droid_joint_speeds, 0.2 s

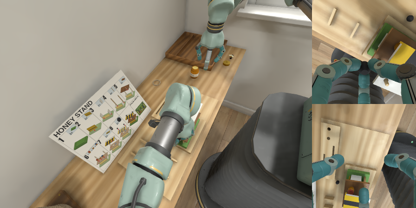R joints 115 45 -109 109 -105 102 45, 465 -229 283, 0 0 -100, -96 28 0, 69, tips 0 -42 147, 37 22 146, -37 21 147. L joints 93 37 -93 120 -123 107 21, 419 141 199, 1 0 -100, 88 -48 1, 13, tips 0 15 146, 12 -7 146, -13 -7 146. Torso joints 365. Base. Camera 328 350 728, 39 -46 -80, -84 -54 -10

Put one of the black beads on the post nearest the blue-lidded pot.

[0.00, 0.00, 0.00, 0.00, 0.00, 0.00, 0.00, 0.51, 0.000, 0.000, 0.000, 0.000, 0.000, 0.000, 0.000, 0.000, 0.000, 0.13, -0.35, 0.14, -0.09, 0.12, 0.15, 0.21, 1.00, 0.000, 0.000, 0.000, 0.000, 0.000, 0.000, 0.000, 0.000, 0.000, 0.000, 0.000, 0.000, 0.00]
